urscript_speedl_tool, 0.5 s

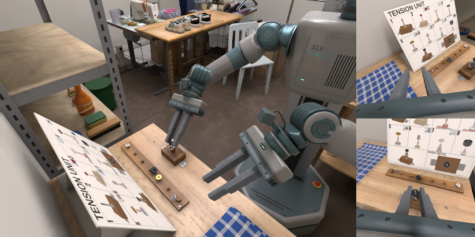R -44 521 520, -42 64 -65, -78 11 61, 23. L 61 439 283, -77 62 -14, -19 0 98, 37. Base. Camera 600, -3 63 78, 100 4 0

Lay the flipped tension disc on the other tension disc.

speedl(in_tool([-0.015, -0.002, 0.014, -0.14, 0.01, -0.15]), a=5) # right
rq_move(226) # right
speedl(in_tool([0.000, 0.000, 0.000, 0.00, 0.00, 0.00]), a=5) # left
rq_move(182) # left
set_base([0.000, 0.000, 0.000])
